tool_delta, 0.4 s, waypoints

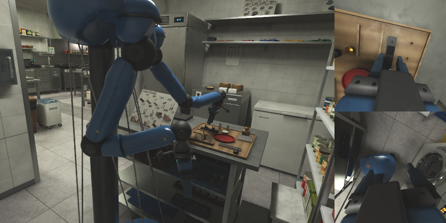R 96 465 641, 15 99 0, 6 -1 -100, 94. L 353 443 1396, -21 97 13, 51 0 86, 38. Base. Camera 1383, 1 26 96, 100 -5 0

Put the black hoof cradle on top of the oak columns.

L484500552500502500500 B500500500
